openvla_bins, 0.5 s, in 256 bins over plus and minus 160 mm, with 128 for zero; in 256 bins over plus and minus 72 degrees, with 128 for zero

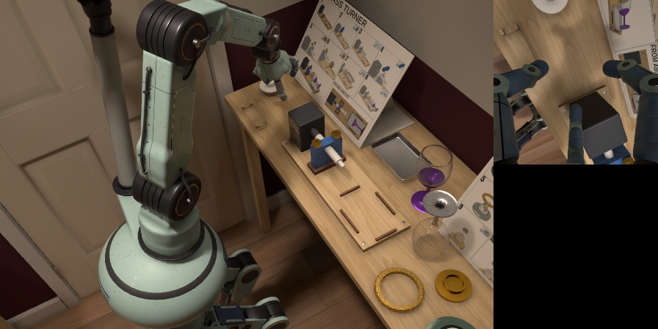R 98 -233 1439, 26 34 90, 90 25 -35, 71, tips 0 -43 147, 37 22 147, -38 22 147. Base. Camera 1101, -13 -64 -75

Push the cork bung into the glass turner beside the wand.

103 104 209 123 113 77 127 128 128 128 128 128 128 128 128 128 128 128 128
